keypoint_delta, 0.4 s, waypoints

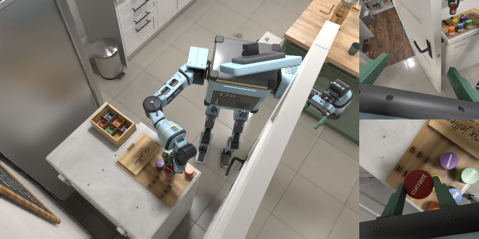R -14 1543 544, -38 92 -8, -18 1 98, 49. L 657 1304 719, -66 50 -56, -41 39 82, 110. Base. Camera 2589, 2 88 48, 100 -2 0

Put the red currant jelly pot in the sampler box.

R380503596497500512502499493 L500500500499500500499500500 B500500500
